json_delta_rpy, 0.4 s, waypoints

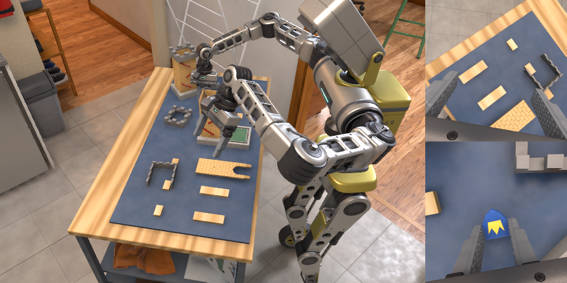R 480 -385 52, 5 22 -98, 98 -21 0, 31. L 491 147 294, 40 22 -89, 47 -88 0, 95. Base. Camera 521 883 1001, -4 -72 -69, -100 7 0

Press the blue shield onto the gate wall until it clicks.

{"right": {"position": {"x": 49.7, "y": 83.3, "z": 109.9}, "rotation": {"roll": 5.3, "pitch": -2.9, "yaw": 13.6}, "grip": 0.00}, "left": {"position": {"x": 0.2, "y": 0.2, "z": -0.1}}}
